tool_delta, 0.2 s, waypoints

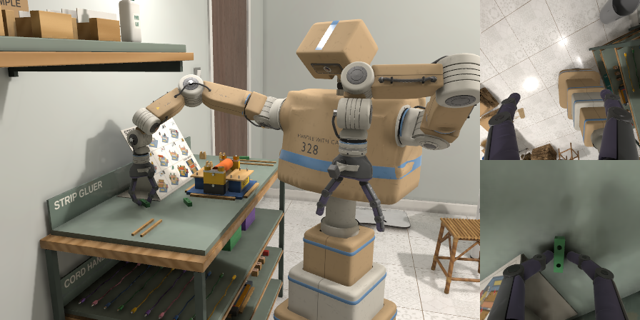R -357 518 1477, 0 100 0, -81 0 -59, 21, tips 0 -19 146, 0 19 146. L 243 359 899, 0 100 0, -75 0 66, 126, tips 0 75 146, 0 -74 147. Base. Camera 1354, 0 24 97, 100 1 0

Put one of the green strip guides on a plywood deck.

R500500500500500500493t500504500i500497500 L500500500500500500500 B500500500
